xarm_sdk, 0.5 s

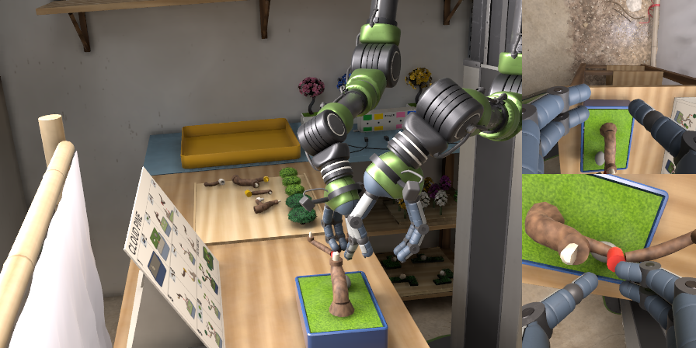R 458 132 143, -3 -1 -100, -4 -100 1, 17, tips 0 -19 145, 12 14 141, -12 17 146. L 533 376 268, 18 5 -98, 91 -39 14, 36, tips 0 27 145, 12 -25 146, -12 -26 146. Base. Camera 1070 1119 734, -38 -86 -34, -90 43 -6
right.set_servo_cartesian([457.5, 132.5, 143.2, 179.2, 1.4, -2.4])
right.set_gripper_position(118)
right.move_thumb(0.0, -19.1, 145.5)
right.move_index(11.5, 14.1, 140.9)
right.move_middle(-11.5, 16.8, 146.1)
left.set_servo_cartesian([532.8, 376.2, 267.8, 171.8, -6.7, 68.0])
left.set_gripper_position(242)
left.move_thumb(0.0, 27.4, 145.4)
left.move_index(11.5, -25.4, 146.3)
left.move_middle(-11.5, -25.9, 146.5)
base.move(0.0, 0.0, 0.0)

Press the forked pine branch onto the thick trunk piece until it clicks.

right.set_servo_cartesian([458.0, 136.1, 154.9, 179.3, 2.9, -2.1])
right.set_gripper_position(153)
right.move_thumb(0.0, -18.3, 145.4)
right.move_index(11.5, 24.3, 152.1)
right.move_middle(-11.5, 18.2, 146.8)
left.set_servo_cartesian([535.3, 378.1, 266.1, 171.9, -6.6, 68.0])
left.set_gripper_position(246)
left.move_thumb(0.0, 27.7, 145.2)
left.move_index(11.5, -25.7, 146.3)
left.move_middle(-11.5, -26.4, 146.3)
base.move(0.0, 0.3, 0.1)
